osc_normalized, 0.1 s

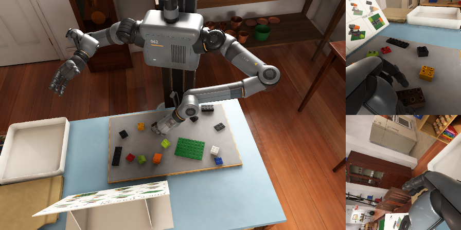R 490 -327 359, 88 44 15, 47 -78 -42, 96, tips 17 -13 122, 29 106 123, 6 107 125, -18 107 121. L 429 7 44, -33 -42 -84, -86 50 9, 23, tips 17 -19 124, 26 -73 125, 6 -44 75, -13 -40 67. Base. Camera 1065 242 1029, -58 -15 -80, -21 98 -3

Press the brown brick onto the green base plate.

[0.000, 0.000, 0.000, 0.000, 0.000, 0.000, -1.00, 0.000, 0.000, 0.000, 0.000, 0.000, 0.000, 0.000, 0.000, 0.000, 0.000, 0.000, 0.000, 0.001, -0.004, -0.013, 0.000, 0.000, 0.000, 0.66, 0.003, -0.011, 0.000, 0.005, 0.012, 0.000, 0.000, 0.000, 0.000, 0.000, 0.000, 0.000, 0.000, 0.000, 0.000]
